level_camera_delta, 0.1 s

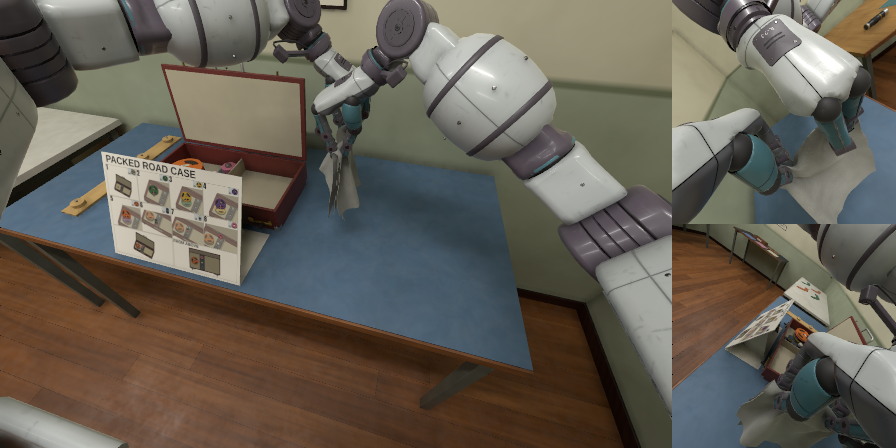R 1 327 529, 1 100 0, -97 1 26, 0, tips 22 41 154, 30 61 154, 5 62 154. L 29 331 642, 2 100 9, -97 0 26, 0, tips 21 -45 153, 30 -63 155, 7 -60 153. Base. Head 15 48. Camera 660, 0 74 68, 100 0 0

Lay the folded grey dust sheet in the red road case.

R459501510501500500500t505539483i498476488m502489494 L458501510500500501500t505464484i498525488m500509496 B500500500
